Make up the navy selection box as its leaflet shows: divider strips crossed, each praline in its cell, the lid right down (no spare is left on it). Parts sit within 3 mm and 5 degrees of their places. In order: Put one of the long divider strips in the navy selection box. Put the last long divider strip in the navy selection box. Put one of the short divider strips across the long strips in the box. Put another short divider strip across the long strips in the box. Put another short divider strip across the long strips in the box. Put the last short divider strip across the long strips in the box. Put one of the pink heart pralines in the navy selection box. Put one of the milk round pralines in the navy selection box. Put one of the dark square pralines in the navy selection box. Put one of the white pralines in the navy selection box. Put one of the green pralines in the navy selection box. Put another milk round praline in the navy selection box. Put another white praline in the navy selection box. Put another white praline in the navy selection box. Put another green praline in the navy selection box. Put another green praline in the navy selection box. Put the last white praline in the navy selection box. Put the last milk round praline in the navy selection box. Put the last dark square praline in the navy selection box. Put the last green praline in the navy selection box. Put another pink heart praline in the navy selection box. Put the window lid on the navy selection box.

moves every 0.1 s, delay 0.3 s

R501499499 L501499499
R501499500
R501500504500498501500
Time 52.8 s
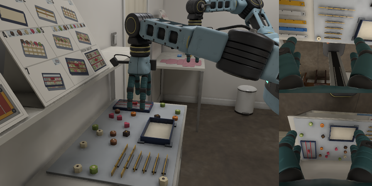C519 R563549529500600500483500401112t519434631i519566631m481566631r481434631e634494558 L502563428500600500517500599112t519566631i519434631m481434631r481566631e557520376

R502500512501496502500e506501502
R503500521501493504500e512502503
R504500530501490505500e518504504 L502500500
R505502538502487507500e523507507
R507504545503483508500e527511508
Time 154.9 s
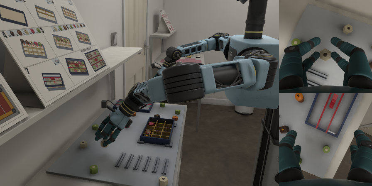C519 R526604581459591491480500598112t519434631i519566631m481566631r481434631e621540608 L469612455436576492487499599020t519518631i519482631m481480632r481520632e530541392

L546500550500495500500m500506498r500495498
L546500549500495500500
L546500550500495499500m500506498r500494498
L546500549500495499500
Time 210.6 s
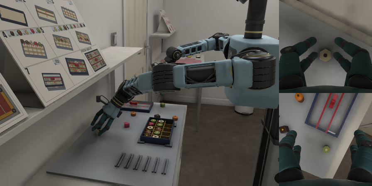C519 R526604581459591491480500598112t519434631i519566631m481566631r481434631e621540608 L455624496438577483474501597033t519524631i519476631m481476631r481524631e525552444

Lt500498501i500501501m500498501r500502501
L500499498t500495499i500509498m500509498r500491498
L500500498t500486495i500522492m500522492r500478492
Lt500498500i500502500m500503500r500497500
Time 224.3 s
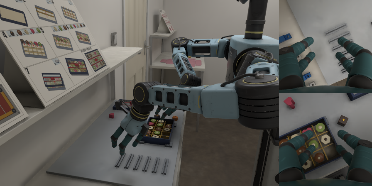C519 R531615520455582536563500577048t519468631i519532631m481532631r481469631e556544571 L490604429467591527562499579048t519532631i519468631m481468631r481532631e563540362

R490501537494519495500
R491503534494518496500
R493504530495515497500
R495508523496512498500
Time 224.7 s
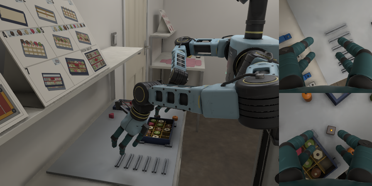C519 R527615533470587539580500560048t519468631i519532631m481532631r481469631e562544581 L491604429467591527562499579048t519532631i519468631m481468631r481532631e563540362

R497510516498508499500
R499508508
R500504504
hold
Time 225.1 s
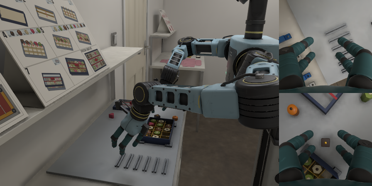C519 R525617543480590538589500546048t519468631i519532631m481532631r481469631e568545587 L491604429467591527562499579048t519532631i519468631m481468631r481532631e563540362

hold
hold
R500506500499500500500t500505500i500495500m500495500r500505500
R500511500
R500515500t500505500i500495500r500505500
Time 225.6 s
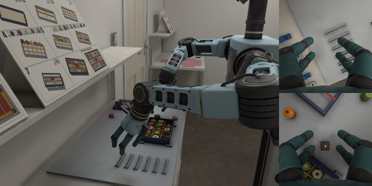C519 R524619544481590538590500544048t519468631i519532631m481532631r481469631e568546588 L491604429467591526562499579048t519532631i519468631m481468631r481532631e563540362

R501514501t500505500i500495500m500496500r500505500
R501510501500500500500t500505500i500495500m500496500r500505500
Rt500501500i500499500m500499500r500501500
R501501500t500505499i500491498m500492499r500509498
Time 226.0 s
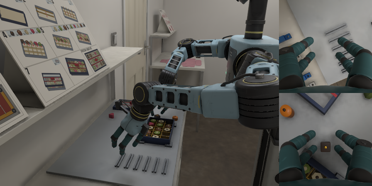C519 R524623544482591538590500543038t519473631i519528631m481527631r481473631e568547587 L490604429467591526562499579048t519532631i519468631m481468631r481532631e563540362

Rt500501500i500498500m500498500r500501500
Rt500505499i500493498m500494499r500507498
Rt500504501i500497501m500497501r500503501
R501500500i500497501m500497501
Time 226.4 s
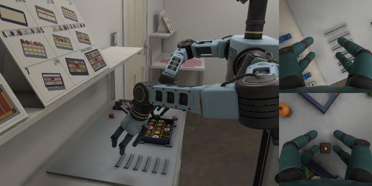C519 R524625544482591538590500543028t519478631i519522631m481523630r481479630e568548587 L491604429467591526562499579048t519532631i519468631m481468631r481532631e563540362

R501501500t500499501i500502501m500501501r500499501
Rt500503498i500495498m500494498r500506498
R501499501t500501500i500499500m500497500r500502500
R501492501m500496500r500502500
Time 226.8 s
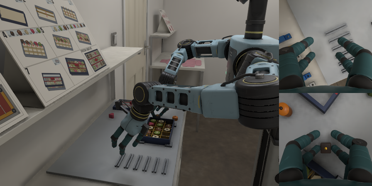C519 R524624544482591538590500543020t519482631i519518631m481520631r481481631e568548587 L491604429467591526562499579048t519532631i519468631m481468631r481532631e563540362

R502484499500501500500m500496500r500502500
R505477494500506500500
R509474488500511500500m500496499r500504499
R514478482500517500500m500495499
